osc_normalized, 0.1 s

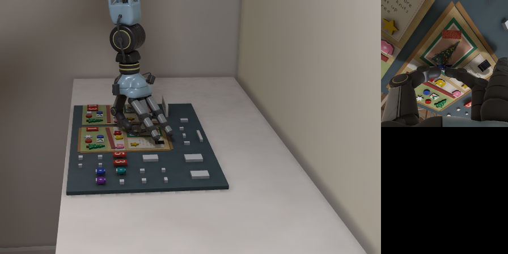R 572 213 878, 4 -6 -100, 55 -83 7, 7, tips 0 -20 158, 30 121 160, 0 10 160, -30 125 157. Camera 249 -1532 1542, 26 90 -34, 96 -27 3

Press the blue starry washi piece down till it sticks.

[0.000, 0.000, -0.002, 0.000, 0.000, 0.000, 1.00, 0.000, 0.014, 0.001, 0.000, 0.000, 0.000, 0.000, 0.000, 0.000, 0.000, 0.000, 0.000]
